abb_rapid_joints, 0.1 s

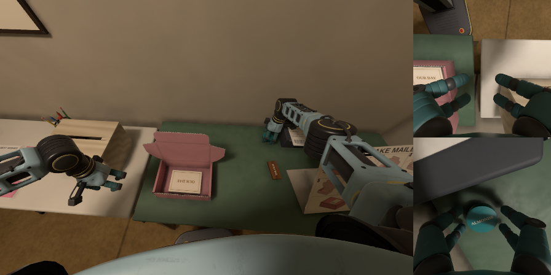R joints 62 28 -89 20 94 -62 -161, 559 -408 21, 0 1 -100, -88 47 0, 62, tips 19 -40 131, 19 39 131, -19 39 131, -19 -39 131. L joints 92 82 -115 130 75 -72 -50, 340 297 172, 0 0 -100, 20 98 0, 36, tips 19 26 110, 19 -26 111, -19 -26 110, -19 26 110. Torso joints 794. Base. Head -8 55. Camera 126 -10 703, 57 -8 -82, -14 -99 0
T_ROB_R: MoveAbsJ [61.7,28.3,-89.0,20.5,93.7,-62.3,-161.2], vmax, fine, tool0;
T_ROB_R: g_MoveTo 62.4;
T_ROB_R: Set_thumb [18.6,-39.5,131.0];
T_ROB_R: Set_index [18.6,39.1,131.2];
T_ROB_R: Set_middle [-18.6,39.2,131.3];
T_ROB_R: Set_ring [-18.6,-39.1,131.3];
T_ROB_L: MoveAbsJ [91.9,81.7,-115.0,130.5,74.8,-72.4,-50.4], vmax, fine, tool0;
T_ROB_L: g_MoveTo 36.2;
T_ROB_L: Set_thumb [18.6,26.1,110.4];
T_ROB_L: Set_index [18.6,-26.3,110.7];
T_ROB_L: Set_middle [-18.6,-25.9,110.3];
T_ROB_L: Set_ring [-18.6,26.2,110.5];
Set_torso [793.9];
Set_base [0.0,0.0,0.0];
Set_head [-7.9,55.0];

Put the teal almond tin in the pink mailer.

T_ROB_R: MoveAbsJ [61.0,25.8,-88.4,16.0,94.0,-61.6,-163.3], vmax, fine, tool0;
T_ROB_R: g_MoveTo 63.7;
T_ROB_R: Set_thumb [18.6,-40.0,131.1];
T_ROB_R: Set_index [18.6,40.3,131.2];
T_ROB_R: Set_middle [-18.6,40.6,131.4];
T_ROB_R: Set_ring [-18.6,-40.3,131.3];
T_ROB_L: Set_thumb [18.6,26.2,110.4];
T_ROB_L: Set_index [18.6,-26.0,110.3];
T_ROB_L: Set_middle [-18.6,-25.8,110.2];
T_ROB_L: Set_ring [-18.6,25.8,110.4];
Set_base [-0.1,-0.1,0.0];
Set_head [-7.8,55.0];
